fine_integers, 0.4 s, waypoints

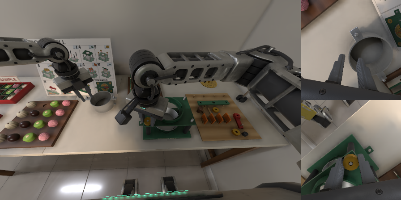R 299 -6 973, 0 0 -100, 45 89 -1, 28. L 452 273 954, 1 0 -100, 67 -74 1, 25. Base. Camera 118 -4 1295, 66 -4 -75, -6 -100 0
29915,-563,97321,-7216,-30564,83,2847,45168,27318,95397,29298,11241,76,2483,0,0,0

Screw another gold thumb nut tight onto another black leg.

30002,-571,97414,-13435,-28451,110,3946,45173,27297,95395,29302,11241,75,2484,-8,-2,-1
